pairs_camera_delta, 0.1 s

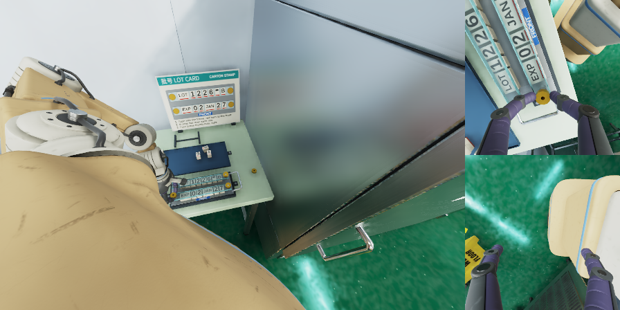R 212 816 523, 0 64 77, -73 -53 44, 126, tips 0 -74 146, 0 74 147. L -243 162 645, 0 63 77, -11 77 -63, 21, tips 0 20 146, 0 -18 147. Base. Head 43 50. Camera 1519, 0 -64 -77

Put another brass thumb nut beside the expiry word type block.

R: thumb thumb_x=+0 thumb_y=+0 thumb_z=+0 index index_x=+0 index_y=+0 index_z=+0 | L: position x=-1 y=+1 z=+2 rotation rx=+0.0 ry=+0.0 rz=+0.0 grip=-15 thumb thumb_x=+0 thumb_y=-5 thumb_z=-1 index index_x=+0 index_y=+7 index_z=-2
